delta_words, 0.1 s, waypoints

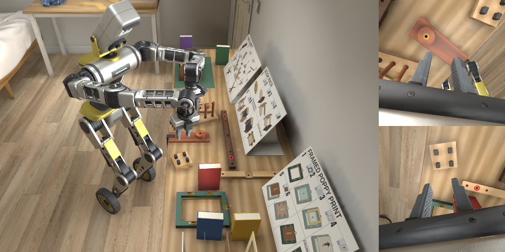R -26 849 941, -8 99 13, 89 1 45, 34. L 17 876 1153, 3 99 -15, -89 -4 -46, 34. Base. Camera 1068, 0 65 76, 100 0 0

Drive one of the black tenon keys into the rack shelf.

R right 0 tipaway 0 L left 1 up 1 away 1 tipaway 0 B580494408
